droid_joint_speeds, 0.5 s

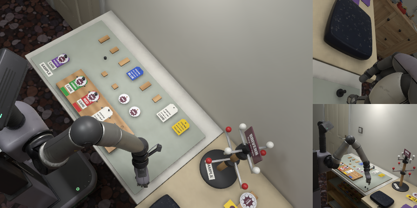R joints 156 14 -28 122 123 46 -44, 313 -420 79, 0 0 -100, -50 -87 0, 14, tips 12 21 104, 13 58 105, 5 37 62, -8 34 55. Torso joints 706. Base. Camera 109 -529 1314, 35 25 -90, 76 -64 11

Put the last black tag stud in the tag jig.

[-0.27, 0.06, 0.00, -0.03, -0.13, -0.20, 0.23, 0.88, -0.001, 0.004, 0.000, 0.000, -0.004, 0.000, 0.000, 0.000, 0.002, 0.000, 0.000, 0.001, 0.000, 0.000, 0.000, 0.000]
